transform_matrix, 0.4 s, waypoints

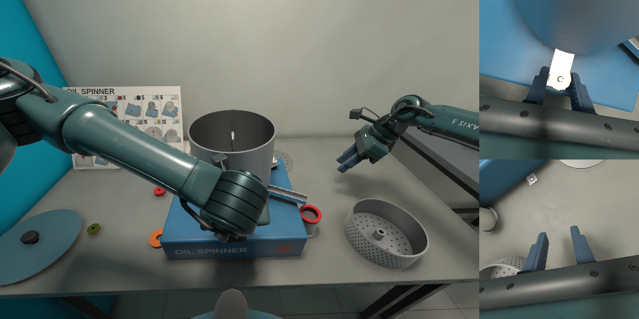R 563 -332 114, 16 43 -89, 94 -35 0, 34. L 367 2 131, 50 3 -86, 6 -100 0, 31. Base. Head -2 38. Camera 116 -3 491, 79 -3 -62, -3 -100 0
right matrix: 0.312 0.937 0.157 0.563 0.834 -0.349 0.427 -0.332 0.455 -0.002 -0.890 0.114; gripper: 0.034
left matrix: 0.863 0.063 0.502 0.367 0.055 -0.998 0.031 0.002 0.503 0.001 -0.865 0.131; gripper: 0.031
base: 0.000 0.000 0.000
head: -0.034 0.665

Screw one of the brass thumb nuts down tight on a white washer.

right matrix: 0.313 0.936 0.161 0.563 0.832 -0.352 0.429 -0.332 0.458 0.000 -0.889 0.114
left matrix: 0.863 0.071 0.501 0.365 0.063 -0.997 0.033 -0.001 0.502 0.003 -0.865 0.131
head: -0.033 0.665
